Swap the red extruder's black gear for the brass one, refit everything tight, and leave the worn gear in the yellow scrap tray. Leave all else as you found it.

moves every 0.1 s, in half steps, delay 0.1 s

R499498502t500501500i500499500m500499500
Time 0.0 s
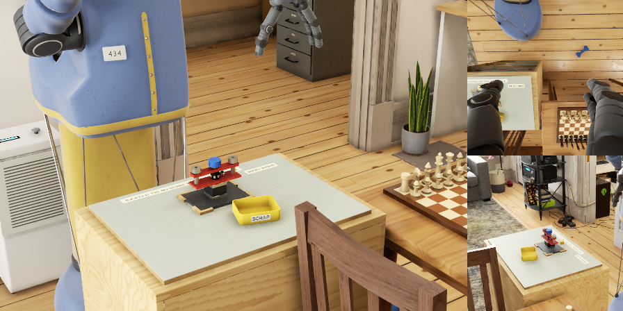C524 R538644768500600501589499547153t500408677i515590678m485590678e437541723

R494502494500498500500t500509500i500491500m500491500
R488506481498494501500t500512500i500488500m500488500
R478512461498486501500t500511499i500489499m500489499
R469520445498478501500t500508499i500490499m500490499
R459526427500470500500t500506500i500489500m500489500
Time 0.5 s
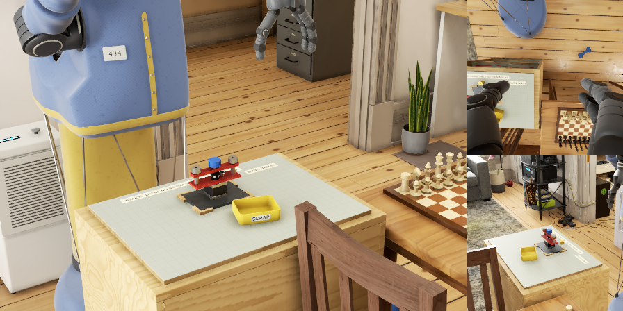C524 R534647762500600500585500553133t500421677i515577678m485577678e435541720

R452530417500462500500t500506500i500488500m500488500e446500454
R450528413500456500500t500506500i500488500m500488500e441496457
R450528413500452500500t500507500i500488500m500488500e444498461
R451530415500448500500t500508500i500488500m500488500
R453532414498444501500t500509500i500488500m500488500
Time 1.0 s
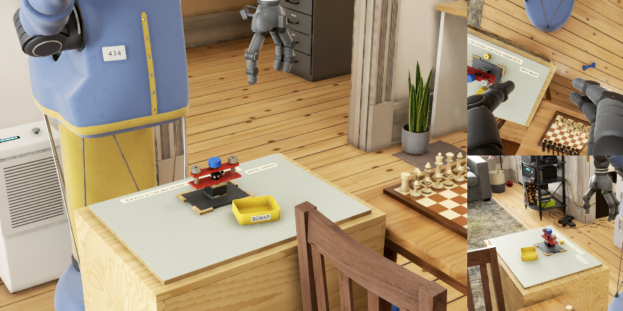C524 R522655739501600501558499581105t500431677i515559678m485559678e420541708

R452532412498442501500t500509500i500488500m500488500
R452530412499440502500t500509500i500488500m500488500e451498477
R453530414499440502500t500509500i500488500m500488500e452496481
R453530414498442501500t500510500i500488500m500488500e454500479
R451532415500444500500t500510500i500488500m500488500e455504476
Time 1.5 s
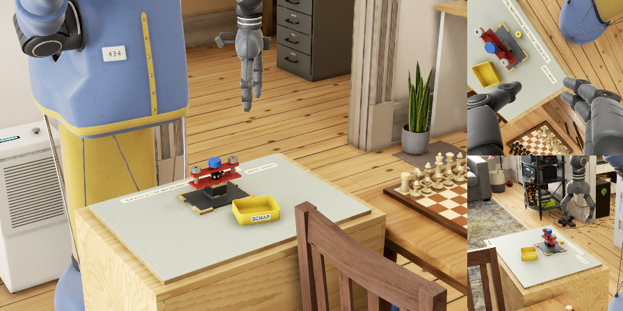C524 R509664715500600500507500600074t500445677i515541678m485541678e406541700

R452530412500446500500t500512500i500490500m500490500e458504479
R453530414498450501500t500512500i500495500m500495500
R453530414498454501500t500512500i500497500m500497500
R455528420498462501500t500512500
R458526425498468501500t500505499i500495499m500495499e472508483
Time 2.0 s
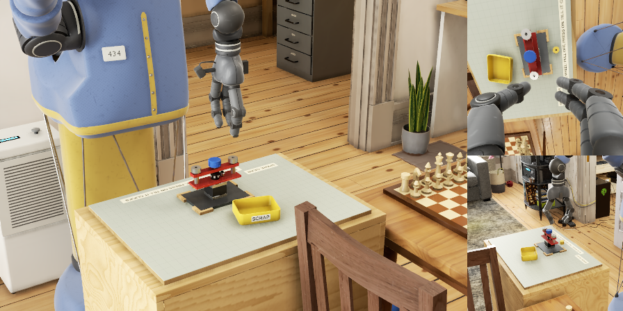C524 R495674691500600501462499592045t500463677i515530678m485530678e394542694

R467520441498476501500t500516495i500485496m500485496e480506489
R477514459498484501500t500506498i500496499m500496499e487506491
R489506478498490501500t500516496i500491498m500491498
R496500493t500495503i500509502m500509502
Rt500493503i500508502m500508502
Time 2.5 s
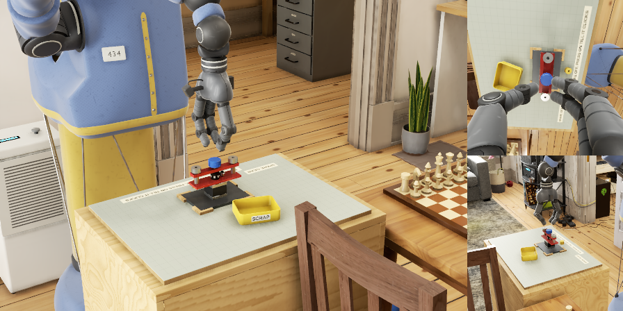C524 R489678679500600500446500584019t500479673i515520676m485520676e388543691

R501498504
hold
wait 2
R502496506
hold
R502496506
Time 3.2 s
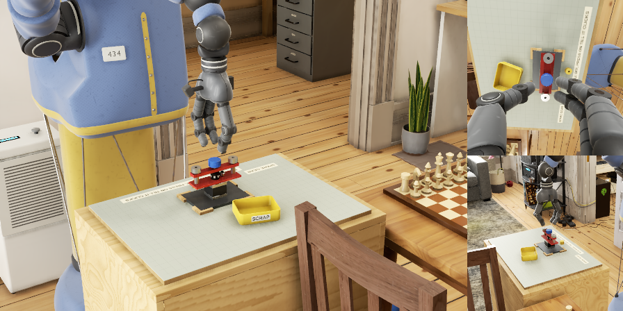C524 R489678679500600500447500584036t500470677i515529678m485529678e389543692

hold
hold
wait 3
R499510502
R498524501
R496538501500502500500e502540464
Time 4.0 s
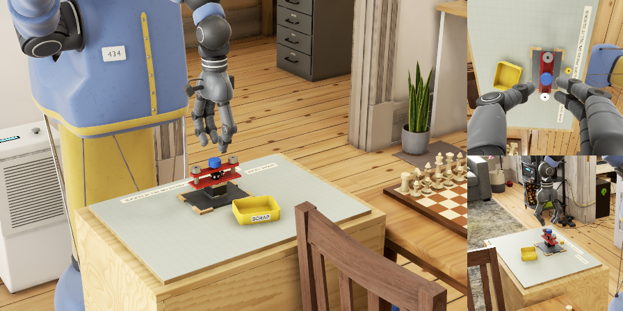C524 R489679679500600500447500584036t500470677i515529678m485529678e389543691

R498544501t500504500i500496500m500496500e498554453
R498538501t500505500i500495500m500495500e501546462
R501526502t500505500e504526480
Rt500505500i500495500m500495500
R501500504t500505500i500495500m500495500
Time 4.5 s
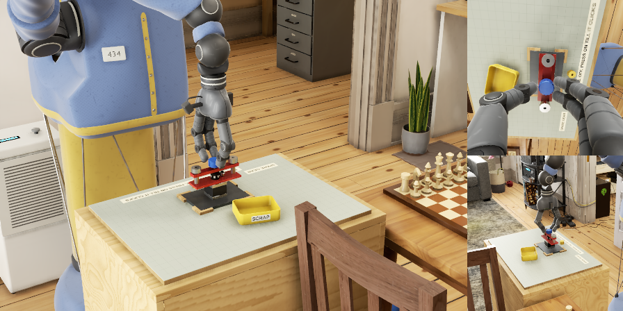C524 R488689679500600500447500585028t500474677i515524678m485524678e389552684

Rt500505500m500495500
Rt500500499i500495500m500495500
Rt500508497i500495498m500495498
Rt500523490i500484493m500484493
Rt500536482i500474488m500474488
Rt500539478i500471486m500471486
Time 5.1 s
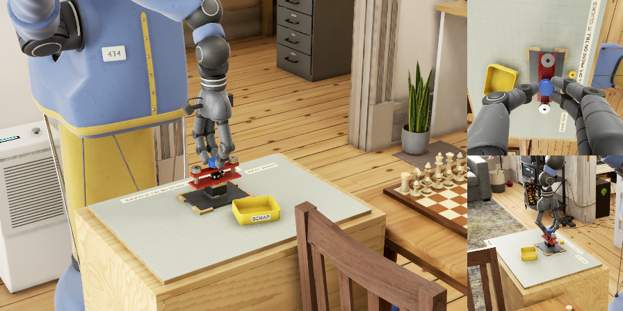C524 R488689679500600500447500585019t500478676i515519677m485519677e389553683

hold
R499496504
Rt500537479i500471486
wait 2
R499492504
R499488504
R499486504
R501484504
hold
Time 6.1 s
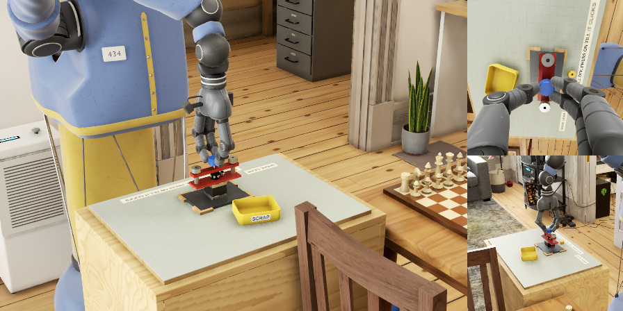C524 R488688679500600500447500585017t500480676i515519677m485519677e389552684

R501496502
hold
hold
R501482502
R496468501
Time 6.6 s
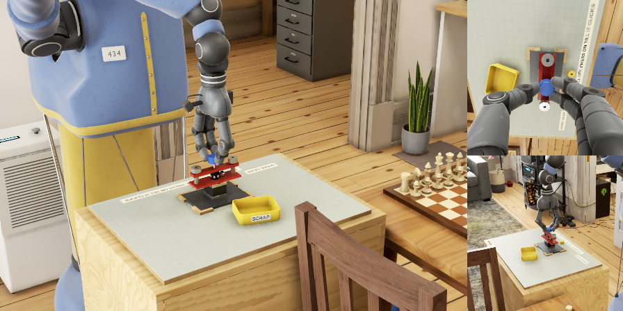C524 R488687679500600500447500585017t500480676i515519677m485519677e389552684

R474470497500506500500
R447484491500512500500e448496493
R417500481500522500500e422504484
R397514477500532500500
R397522477500542500500e394552453
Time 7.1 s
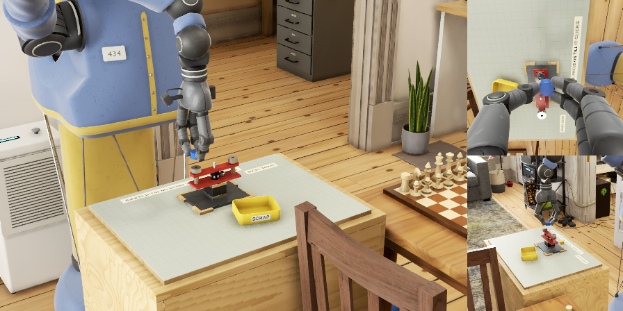C524 R478683676500600500455500589017t500480676i515519677m485519677e377549684

R408524480501548502500e404558454
R426532485501550502500e429548467
R443540490501552502500e451540475
R459550496501550502500e470542476
R474558496498546501500e484544474
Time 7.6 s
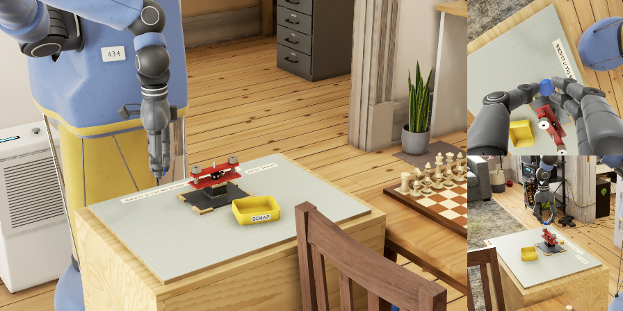C524 R454693671500600501502499600017t500480676i515519677m485519677e354561675

R485568498498538501500e499550469
R494572502500532500500e503568461
R501558504500520500500e498576461
R501538502500510500500t500528486i500477490m500477490e496556472
R501514504t500510496i500492497m500492497e498526488
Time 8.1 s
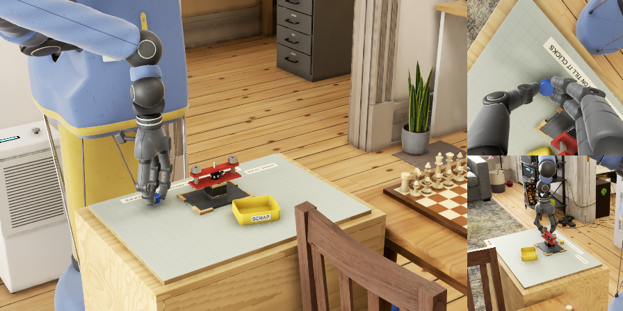C524 R451710670500600501530499595017t500480676i515519677m485519677e353576666

R501502504t500499500i500501500m500501500
Rt500498500i500502500m500502500
Rt500497500i500503500m500503500
Rt500497500i500503500m500503500
Rt500494500i500506500m500507500
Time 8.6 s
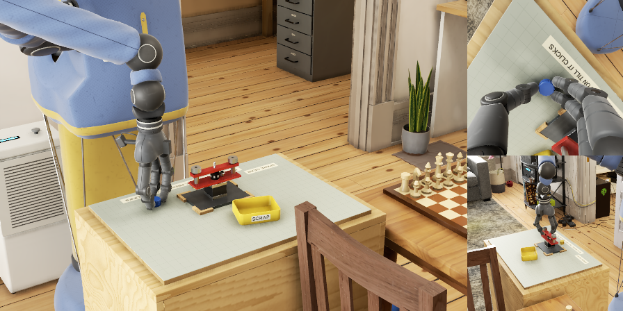C524 R451712670500600501531499595024t500476676i515523678m485522678e353579665

hold
Rm500504500
hold
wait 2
R501480504498504501500
R501460504498510501500t500503501i500497501m500497501
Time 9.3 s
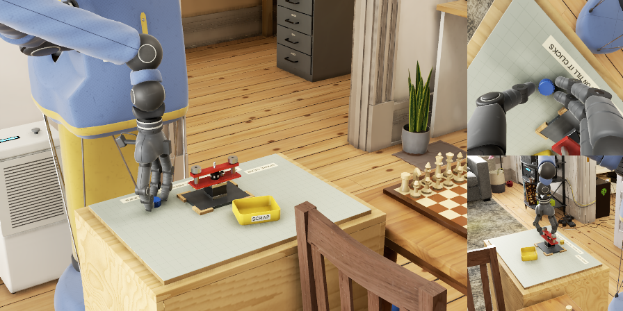C524 R451712670500600501531499595035t500470676i515528678m485528678e353579665

R501438502500530500500t500504501i500496501m500496501
R501424502500556500500t500499500i500500501m500500501e479474515
R505424503500576500500t500509497i500492498m500492498e486474515
R514434504500588500500t500501500i500498500m500498500e497482509
R525448505500594500500i500499500m500499500e509492503
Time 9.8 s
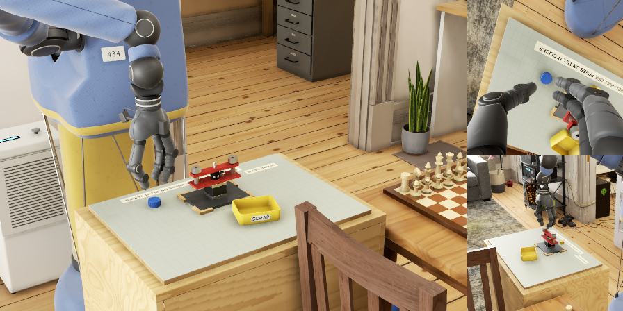C524 R451696670501600500564500577029t500474676i515525678m485525678e349572669

R535456506500596500500e521496500
R544464507500596500500e534502496
R553470509500596500500e544504495
R564478510500594500500e556508493
R575484513500592500500e569510494
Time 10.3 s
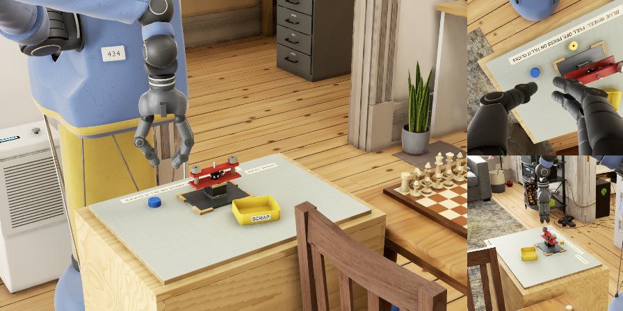C524 R461685671500600500600500500027t500474677i515524678m485524678e356570669

R571488512498584501500e568492504
R555490510498572499500e552480513
R532490509499548498500e528488508
R512494505499522498500
hold
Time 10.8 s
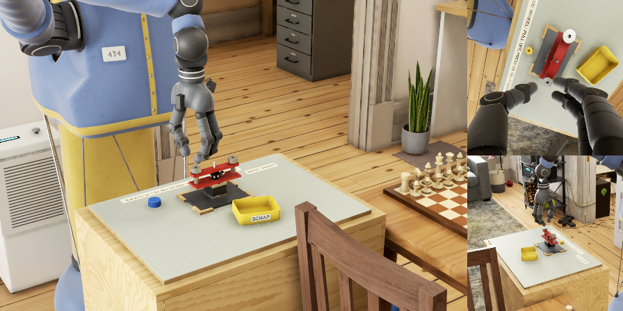C524 R476683673500600500578500438027t500474677i515524678m485524678e371567671

hold
hold
hold
hold
hold
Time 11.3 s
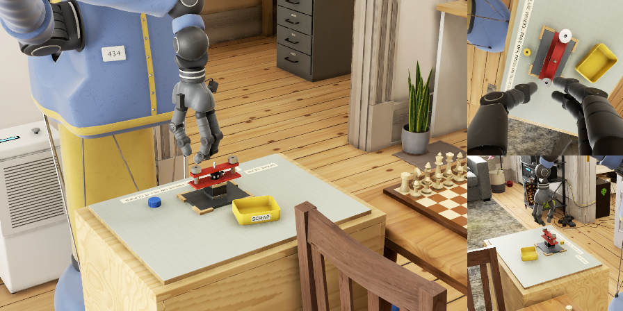C524 R476683673500600500575500434027t500474677i515524678m485524678e371567671

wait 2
R501514502
R501530502t500504500i500495500m500495500
R499536502t500505500
R501528502t500505500i500494500m500494500
R501516504t500505500i500494500m500494500
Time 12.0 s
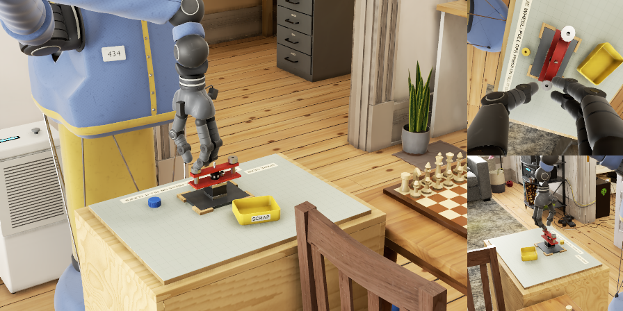C524 R476688673500600500575500434021t500477677i515521678m485521678e372571669

Rt500505500i500495500m500494500
Rt500505500i500494500m500499500
Rt500501499i500498499m500498499
Rt500506497i500495497m500493497
Rt500510495i500492496m500489496
R501496502500496500500t500511496i500491497m500489496
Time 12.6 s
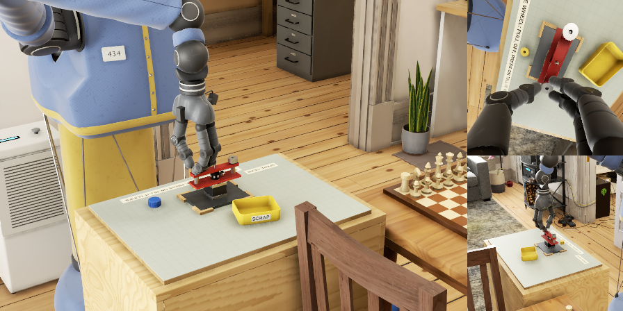C524 R476690673500600500575500434012t500482676i515516678m485517679e372572668

R499496502500482500500t500509497i500493498m500490497
R499496502500462500500m500491497e502490506
R501496502501434502500
R500496500501414502500t500509496i500492496m500490496e505482511
R500498500500404500500i500492497
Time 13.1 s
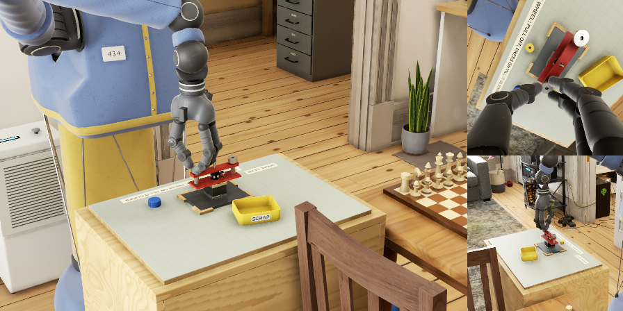C524 R476690673500600500591500458010t500483676i515515678m485516678e373570669

R500498500500402500500t500511496i500491497m500489496e504478513
R500496500500402500500t500513494i500490496m500488495
R501496502500402500500t500513495e508478514
R501498502500402500500
R502498501500402500500e511478515
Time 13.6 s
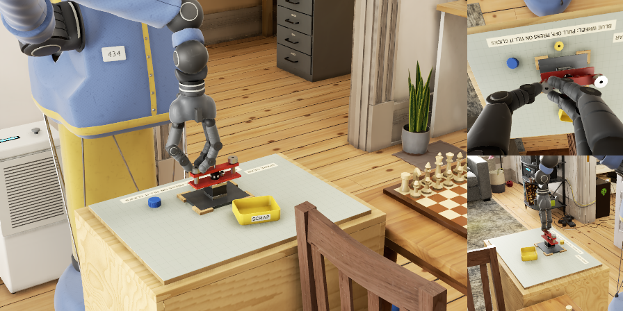C524 R476690672500600500590500544009t500484676i515514678m485515678e374564673

R502498501501402502500
R502498501500402500500
R503498503500402500500e509478516
R501498504500402500500
R503498503501400502500e514476519
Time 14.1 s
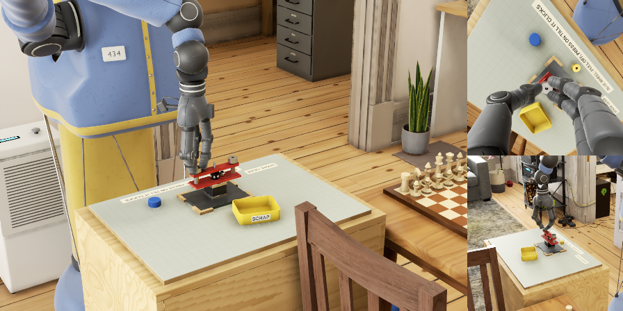C524 R476690672500600500529500596009t500484676i515513677m485515678e376557678

R503498503501398502500
R504498505500398500500e515474523
R502498506502398499500i500492497
R502498506500398500500e515476523
R502498506500398500500i500493498m500491497
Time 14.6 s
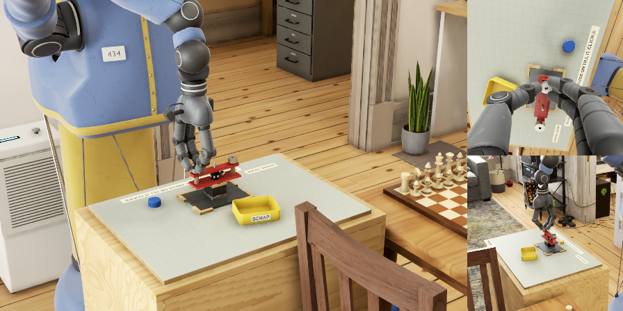C524 R477690672500600500433500574008t500483676i515513677m485514677e380549684

R502500506501396502500t500509497i500496499m500495499e520476523
R500500506501398502500t500504498i500499500m500499500
R500502506501398502500e520478525
R497502505502398499500
R497500505502398499500t500503499i500499500m500499500e519478528
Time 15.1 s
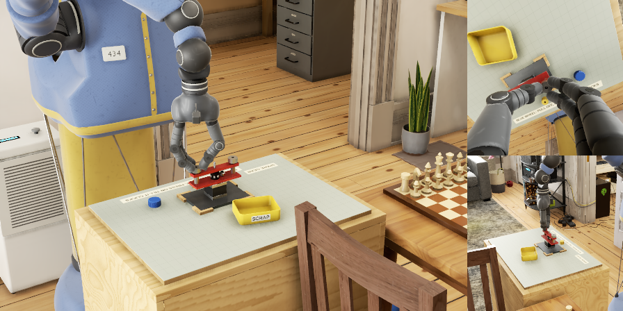C524 R478689673500600500401500489008t500484676i515513678m485514677e385542692

R497500505500398500500
R498500507501398502500t500504499
R497502505501398502500e525480528
R497502503500398500500t500502499
R497500503500400500500t500501500i500499500m500500499
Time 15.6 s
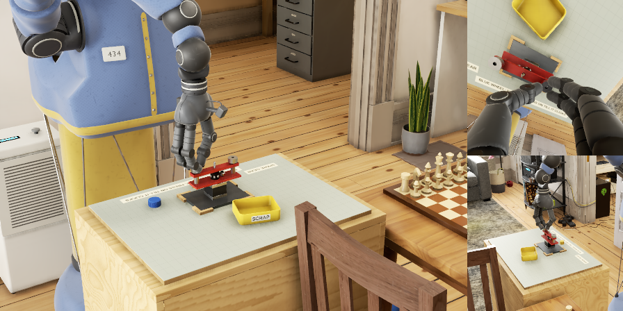C524 R477689673500600500451500413008t500484676i515514678m485513677e391535701

R497502503501402502500t500499500i500501500m500501500e511496507
R497502503501434502500t500497500i500502500m500503500
R496502501500474500500t500496500i500503500m500504501
Rt500495500i500505500m500506500
Rt500493500i500507500m500507500
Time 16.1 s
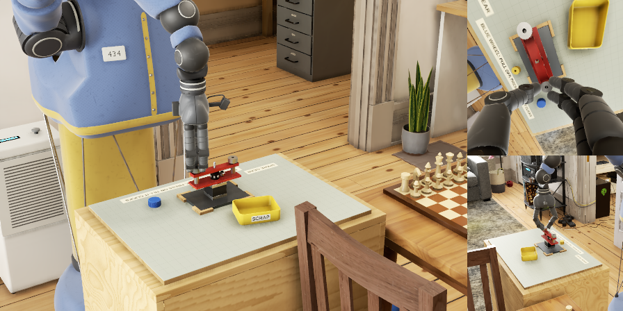C524 R477690673500600500515500401013t500481676i515517678m485516677e393532704

R501498504i500507499m500505500
R503496503500502500500t500498501i500504500
R503496503500532500500i500501500
R503498503500570500500
R503500503500592500500t500501500m500501501e459556429
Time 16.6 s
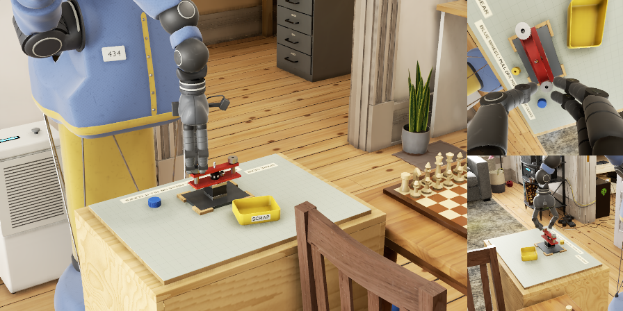C524 R477690673500600500513500401026t500475677i515524678m485522678e392533703

R505498503500598500500e437594390
R502500499500600500500m500501500e445592402
R502498499498602501500
R506496505498600501500
R506496505498600501500
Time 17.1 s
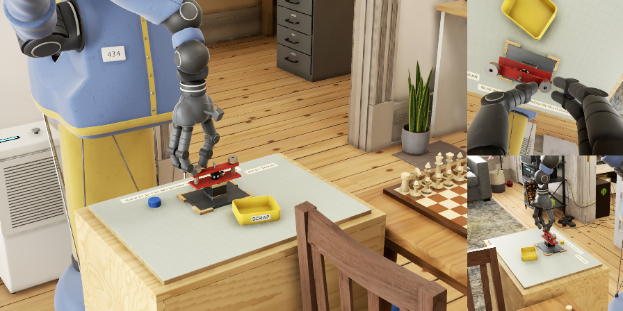C524 R477690673500600500426500433026t500475677i515524678m485523678e380550684

R502498501500600500500e490532474
R499500498500602500500
R499498498498602501500
R501498502498600501500e494530479
R501498502500600500500
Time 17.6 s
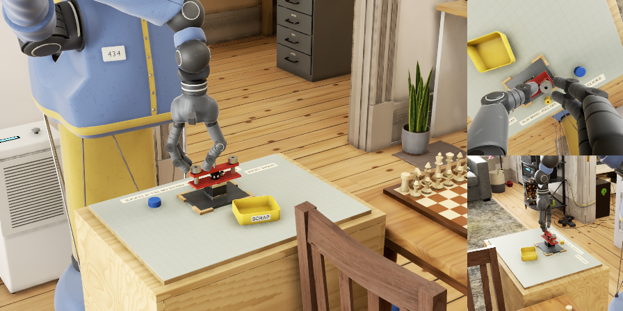C524 R477690672500600500402500520026t500476677i515524678m485523678e377558677

R501498502500600500500e492528480
R500498500498600501500
R499498502498602501500
R499498502498600501500e490528482
R499498502499600498500
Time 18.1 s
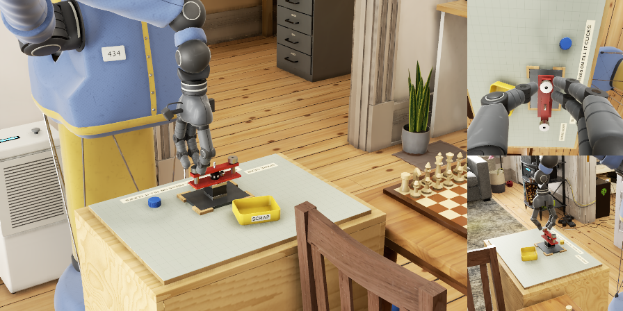C524 R477690672500600500457500590026t500476677i515524678m485523678e375565672

R499498502500600500500e495514491
R499498502500594500500e501508496
R501496504498590501500
R499498504498592501500e494522487
R497498503500594500500
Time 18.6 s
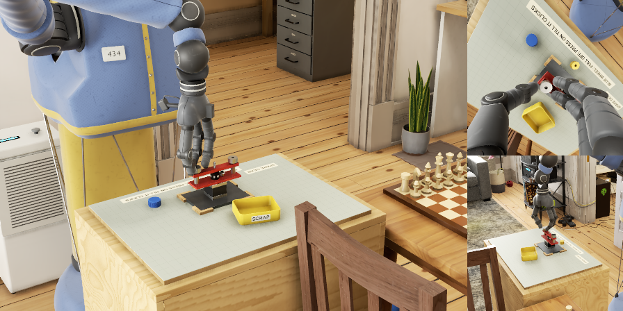C524 R476690672500600500544500590026t500476677i515524678m485523678e373569670

R499498504500596500500e493526485
R499498504500596500500
R502496506498596501500e496524487
R500498506498596501500
R500498506500596500500e496522489
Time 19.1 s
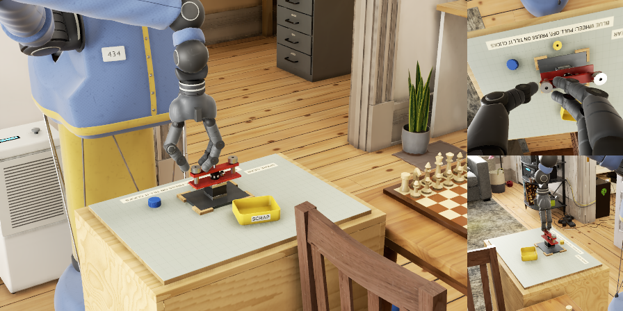C524 R476690672500600500597500523026t500476677i515524678m485523678e372575667

R501498504499598498500t500506500i500496500m500496500
R501498504499598498500e495522489
R502500506500588500500t500505500i500496500m500496500
R501496504500552500500t500506500i500496500m500496500
R503496503500518500500t500505500i500496500m500496500
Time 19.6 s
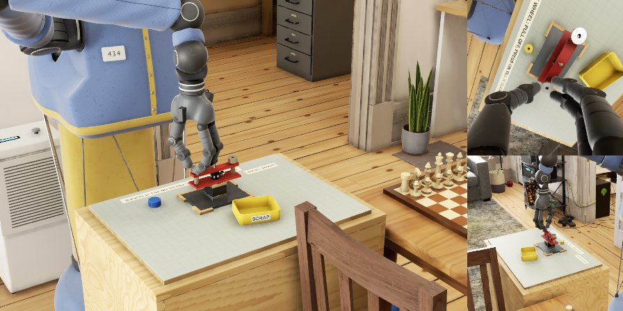C524 R476690673500600500580500440017t500481677i515520678m485520678e371580664

Rt500501499i500496500m500501500
R501498502t500500499i500496500
R501498502498490501500t500503499i500501500m500499500
R501498502500456500500t500507498i500498499m500496499
R498498501500422500500t500508498m500495499e500486506
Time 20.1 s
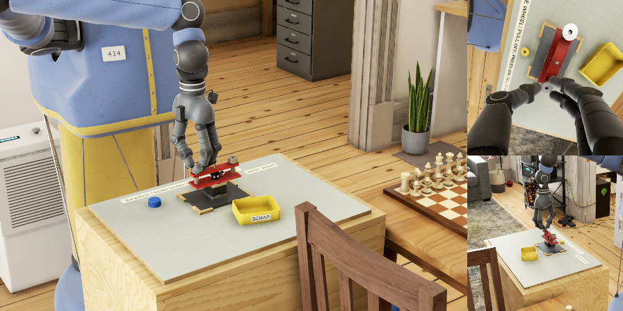C524 R476690673500600500577500436014t500482677i515517678m485519678e371580664

R500498500500406500500i500496499
R502498499500402500500m500495499e505482509
R502500499501402502500t500508497i500495498
R502498501500404500500m500495498e505482511
R502498501500404500500t500509497i500495498m500495498
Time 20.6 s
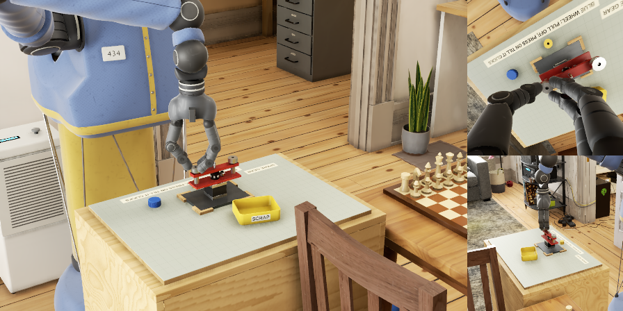C524 R476690672500600500599500512011t500484677i515516678m485517678e372575666

R502498501500402500500
R504498501500404500500e507480510
R505498503500404500500
R505500503500402500500e508480512
R505500503500402500500
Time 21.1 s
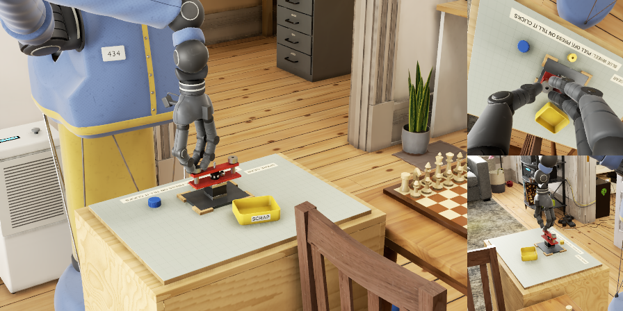C524 R476690672500600500553500585010t500484677i515515677m485516677e373569670

R504500505500402500500e508480514
R504500505501400502500
R504500505501398502500
R504500507502398499500e508478514
R502500508502398499500
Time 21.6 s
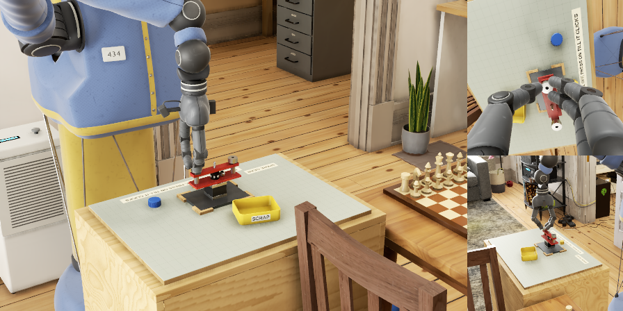C524 R477690671500600500465500594010t500484677i515515677m485516677e375563674

R502500508500398500500
R500500508500400500500e512478517
R500500508501400502500e512476519
R500500508501398502500e514478519
R498500507501398502500t500506498i500498500m500499500e512478517
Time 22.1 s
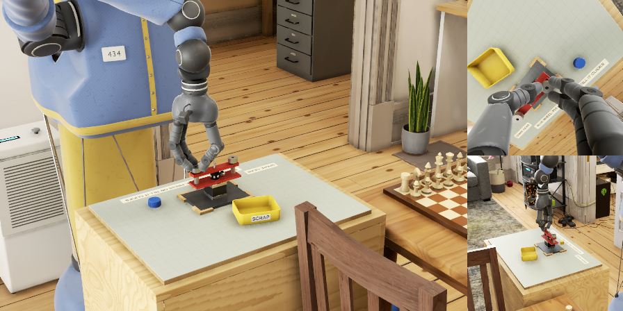C524 R478689672500600500404500528009t500484677i515515677m485516677e378555679

R496500507502400499500
R496502507502400499500e512478519
R495502506501398502500
R495500506501400502500
R495502504501400502500e515478521
